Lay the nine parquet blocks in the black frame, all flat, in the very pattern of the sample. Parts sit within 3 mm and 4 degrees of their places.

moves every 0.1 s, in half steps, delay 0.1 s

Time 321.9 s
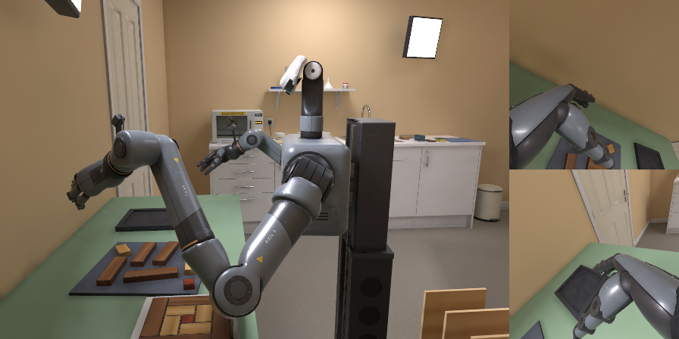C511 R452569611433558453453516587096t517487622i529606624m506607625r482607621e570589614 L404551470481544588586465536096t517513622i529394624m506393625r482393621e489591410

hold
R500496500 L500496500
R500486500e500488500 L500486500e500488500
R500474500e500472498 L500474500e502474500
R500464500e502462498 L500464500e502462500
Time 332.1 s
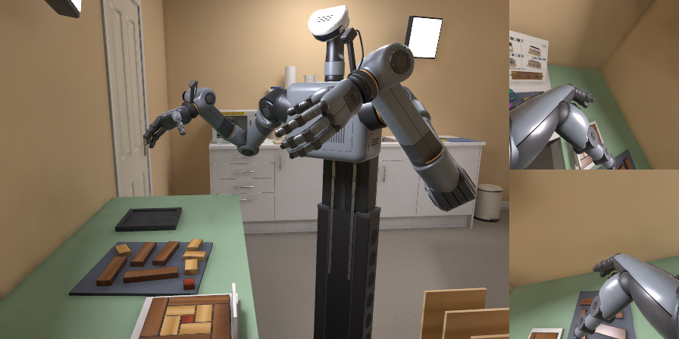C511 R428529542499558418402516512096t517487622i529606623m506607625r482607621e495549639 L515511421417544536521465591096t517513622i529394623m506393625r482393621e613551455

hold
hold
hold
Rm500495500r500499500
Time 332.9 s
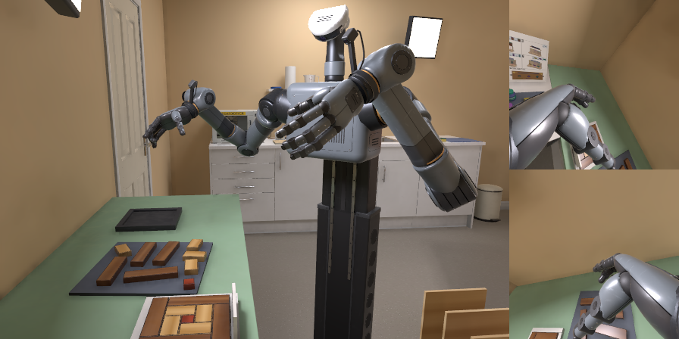C511 R428529541500558419402516512087t517487622i529606623m506576619r484585621e495549639 L515511421417544536521465591096t517513622i529394623m506393625r482393621e613551455

Rr501482462
Rr500497480
Rm500499497r500500492
Rr500500495
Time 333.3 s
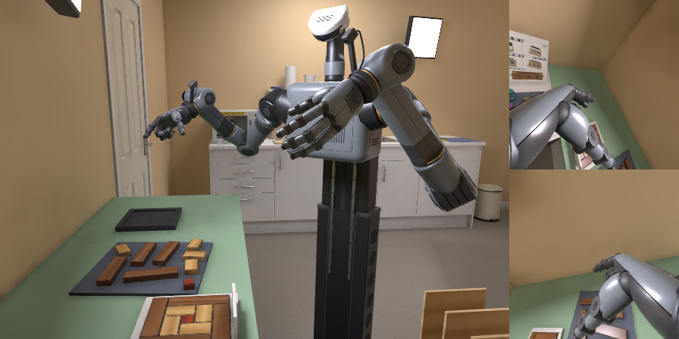C511 R428529542500558419402516512071t517487622i529605624m506544576r487540571e495549639 L515511421417544536521465591096t517513622i529394623m506393625r482393621e613551455

R500498498498500500500
R503496494493500495500
R506492487485500490500e500502500
R509488479478502487500e500500500
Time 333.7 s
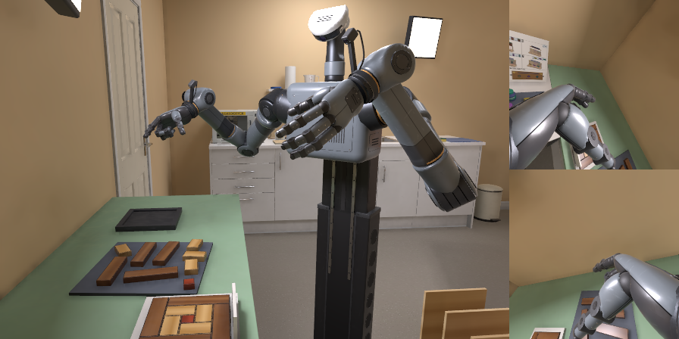C511 R429528541500556417402518511071t517487622i529605624m506544575r487540567e495550639 L515511421417544536521465591096t517513622i529394623m506393625r482393621e613551455

R514484472469502479500e502502498
R517476468462502472500e503506496
R515470468455504465500e501506496
R515466468448504458500e503508494
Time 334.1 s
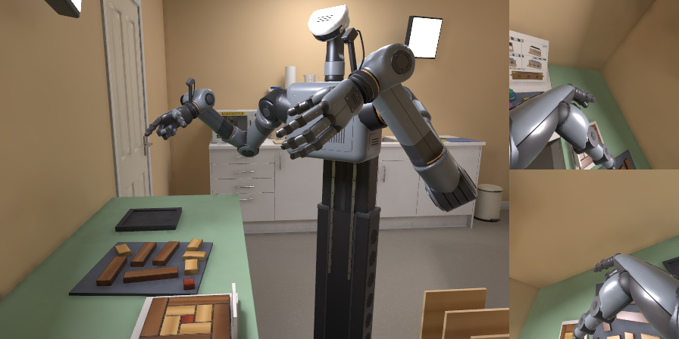C511 R432524535506536407406535507071t517487622i529605624m506544575r487540567e495550638 L515511421417544536521465591096t517513622i529394623m506393625r482393621e613551455

R515460468441504449500e503508492
R510452471436506440500e503510492
R503450478433506432500e503510492
R496452485431504421500e503512492
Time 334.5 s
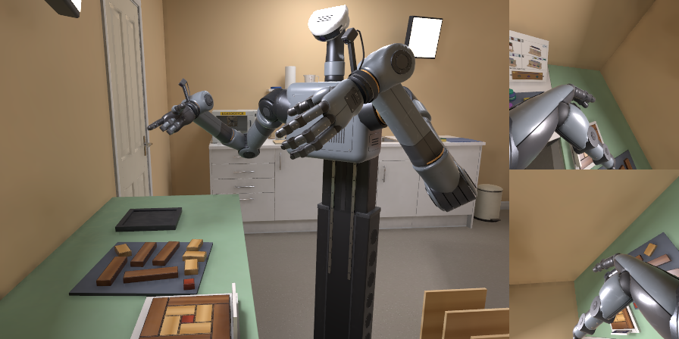C511 R434514527507490401426567488071t517487622i529605624m506544575r487540567e495552637 L515511421417544536521465591096t517513622i529394623m506393625r482393621e613551455

R487456494428502413500e503512490
R476460500425502404500e505514491
R465470507424500398500e506514489
R454486513423498390500e506514489
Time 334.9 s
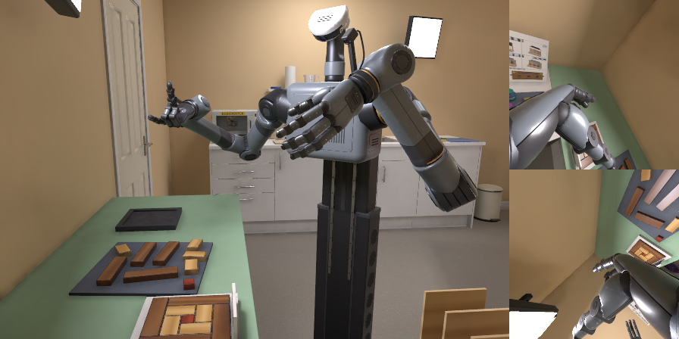C511 R431502526480443421477581447071t517487622i529605624m506544575r487540566e495554635 L515511421417544536521465591096t517513622i529394623m506393625r482393621e613551455

R445502518422496384500e506516489
R439520517422496382500
R437540517423496380500
R437558515421496377500
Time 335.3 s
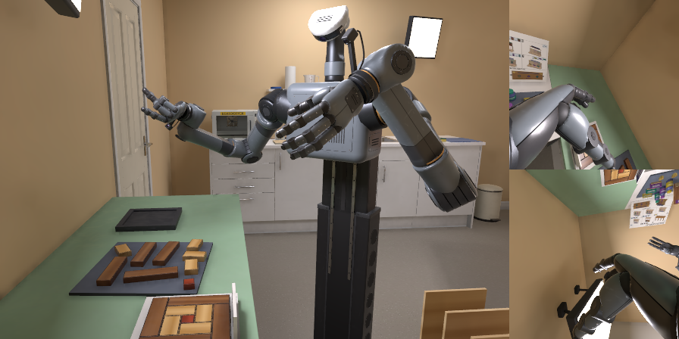C511 R417502531428447456532532411071t517487622i529605624m506544575r487540566e496556633 L515511421417544536521465591096t517513622i529394623m506393625r482393621e613551455

R442574510423496380500
R449588505424498382500
R457602502424502382500e508512487
R468608497428506386500e508510489
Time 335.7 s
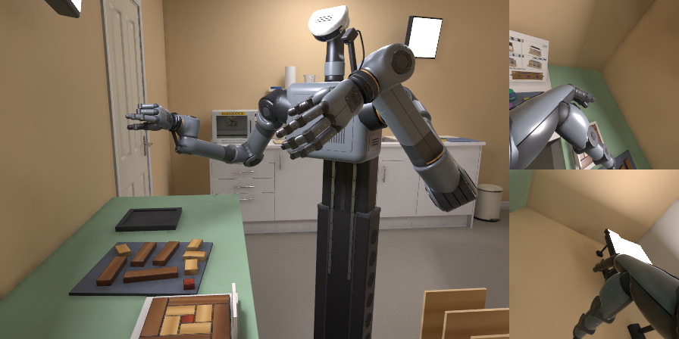C511 R403519534405507469523447418071t517487622i529605624m506544575r487540566e497559630 L515511421417544536521465591096t517513622i529394623m506393625r482393621e613551455

R479612493431508391500e505510491
R491616491436512396500e505510493
R499614490441516403500e505508493
R508610489448520410500e503508492
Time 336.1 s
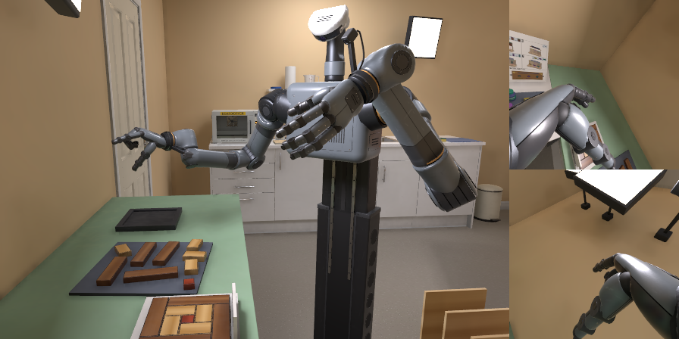C511 R399546532432559456458420458071t517487622i529605624m506544575r487540566e498562628 L515511421417544536521465591096t517513622i529394623m506393625r482393621e613551455

R514602488456522417500e503506492
R520596489461522424500e501506494
R523586491467522433500e501504494
R525576492474522440500e501504496
